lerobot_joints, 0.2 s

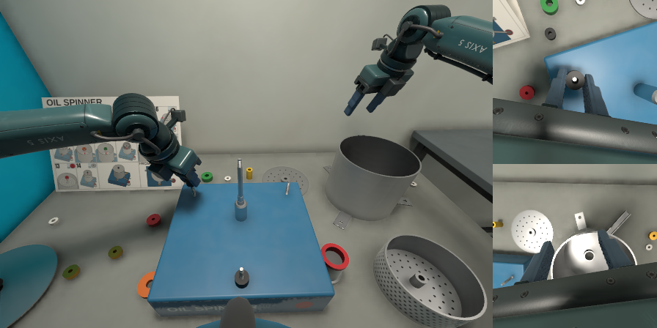R joints 110 42 -101 59 -80 80 2, 638 -339 261, 33 8 -94, 25 -97 1, 65. L joints 100 44 -98 112 -97 70 40, 484 123 151, 32 -19 -93, -50 -87 0, 25. Torso joints 263. Base. Head -2 38. Camera 115 -3 483, 79 -3 -62, -3 -100 0
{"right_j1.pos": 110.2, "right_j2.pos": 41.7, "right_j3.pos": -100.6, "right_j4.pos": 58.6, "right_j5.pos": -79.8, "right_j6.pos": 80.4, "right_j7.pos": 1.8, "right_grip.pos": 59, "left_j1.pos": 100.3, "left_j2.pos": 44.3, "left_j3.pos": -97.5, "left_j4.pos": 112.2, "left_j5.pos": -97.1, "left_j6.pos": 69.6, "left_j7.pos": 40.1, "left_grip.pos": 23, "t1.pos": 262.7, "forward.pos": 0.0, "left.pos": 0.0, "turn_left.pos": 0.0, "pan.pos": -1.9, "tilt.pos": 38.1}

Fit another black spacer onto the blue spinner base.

{"right_j1.pos": 110.2, "right_j2.pos": 41.7, "right_j3.pos": -100.6, "right_j4.pos": 58.5, "right_j5.pos": -79.8, "right_j6.pos": 80.4, "right_j7.pos": 1.8, "right_grip.pos": 59, "left_j1.pos": 98.5, "left_j2.pos": 44.3, "left_j3.pos": -98.5, "left_j4.pos": 112.4, "left_j5.pos": -99.4, "left_j6.pos": 68.1, "left_j7.pos": 40.6, "left_grip.pos": 15, "t1.pos": 262.7, "forward.pos": 0.0, "left.pos": 0.0, "turn_left.pos": 0.0, "pan.pos": -1.9, "tilt.pos": 38.1}
